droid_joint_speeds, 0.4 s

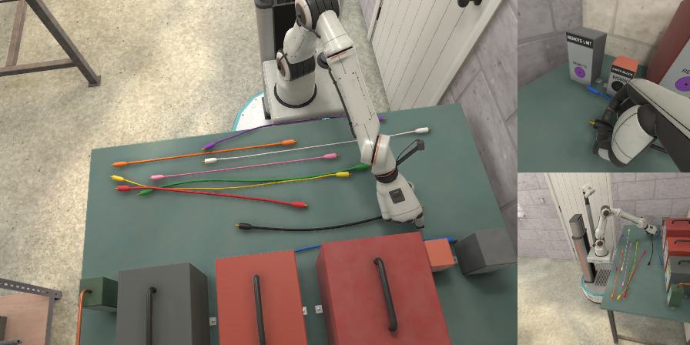R joints -17 12 111 32 21 -16, 641 276 818, -3 42 -91, 100 6 0, 4, tips 24 48 155, 25 83 157, 9 64 89, -14 61 80, -31 59 72. Torso joints 310. Base. Camera 963 -173 2021, -40 -1 -92, 13 99 -7

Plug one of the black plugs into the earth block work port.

[-0.07, -0.14, -0.09, -0.87, 0.18, 1.07, 1.00, 0.000, 0.000, 0.000, 0.000, 0.000, 0.000, 0.000, 0.000, 0.000, 0.000, 0.000, 0.000, 0.000, 0.000, 0.000, 0.000, 0.000, 0.000, 0.000]
